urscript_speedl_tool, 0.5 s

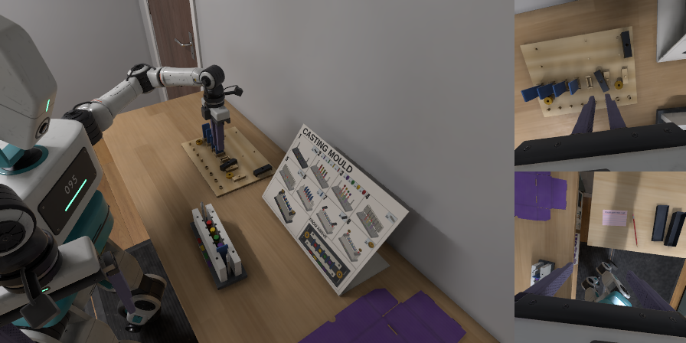R -268 509 206, 0 100 0, -85 0 -52, 128. L -139 697 928, 0 100 -1, 50 -1 -87, 25. Base. Camera 822, 0 67 75, 100 0 0

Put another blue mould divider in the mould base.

speedl(in_tool([0.000, 0.000, 0.000, 0.00, 0.00, 0.00]), a=5) # right
rq_move(0) # right
speedl(in_tool([0.060, -0.135, 0.022, 0.00, 0.00, -0.01]), a=5) # left
rq_move(212) # left
set_base([0.000, 0.000, 0.000])
